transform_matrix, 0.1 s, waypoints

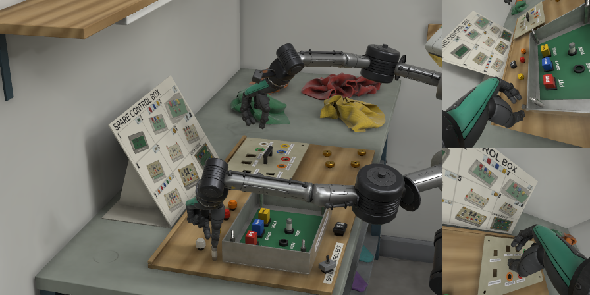R 661 -38 186, 0 -1 -100, 88 -48 1, 26, tips 15 26 124, 24 68 125, 6 67 125, -10 40 66, -21 39 60. L 641 403 72, 0 1 -100, -50 87 1, 23, tips 15 -28 125, 24 -66 126, 6 -66 125, -10 -40 66, -21 -39 60. Base. Camera 162 1782 898, 29 -88 -38, -95 -31 -2
right matrix: 0.475 0.880 0.002 0.661 0.880 -0.475 -0.008 -0.038 -0.006 0.005 -1.000 0.186; gripper: 0.026; thumb: 0.015 0.026 0.124; index: 0.024 0.068 0.125; middle: 0.006 0.067 0.125; ring: -0.010 0.040 0.066; little: -0.021 0.039 0.060
left matrix: -0.867 -0.499 -0.001 0.641 -0.499 0.867 0.005 0.403 -0.001 0.005 -1.000 0.072; gripper: 0.023; thumb: 0.015 -0.028 0.125; index: 0.024 -0.066 0.126; middle: 0.006 -0.066 0.125; ring: -0.010 -0.040 0.066; little: -0.021 -0.039 0.060
base: 0.000 0.000 0.000

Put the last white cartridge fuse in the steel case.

right matrix: 0.475 0.880 0.002 0.661 0.880 -0.475 -0.008 -0.037 -0.006 0.005 -1.000 0.185; thumb: 0.015 0.027 0.124; index: 0.025 0.068 0.125; ring: -0.010 0.040 0.065
left matrix: -0.866 -0.500 -0.002 0.636 -0.500 0.866 0.007 0.402 -0.001 0.007 -1.000 0.057; gripper: 0.022; index: 0.024 -0.065 0.126
